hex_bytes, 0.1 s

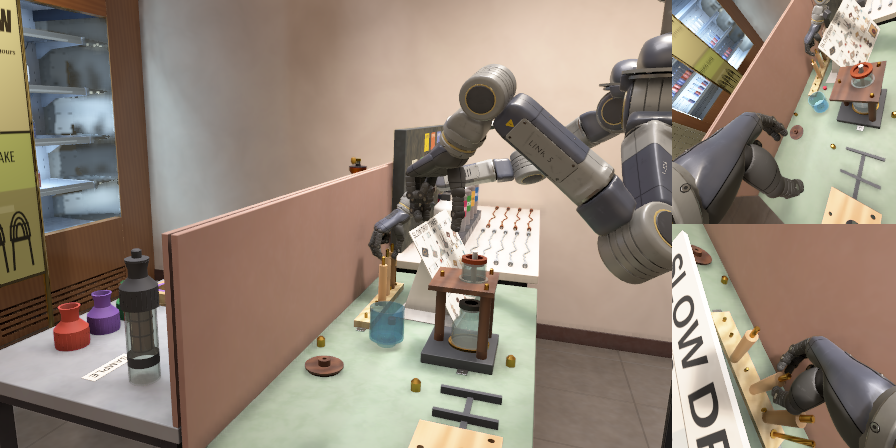R 159 415 1516, 0 100 0, -97 0 -24, 25, tips 16 28 123, 23 68 124, 6 69 124, -10 40 65, -21 39 59. L 176 176 882, 0 100 0, 48 0 -88, 72, tips 16 -3 124, 24 -90 126, 7 -90 125, -10 -40 66, -21 -39 59. Base. Camera 559, 0 21 98, 100 -1 0

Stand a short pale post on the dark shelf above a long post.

801803836800800800CDB80080080080080080080080980D80080080080080080080080080080080080040E800800800800800800800800800800800800800800800800800800
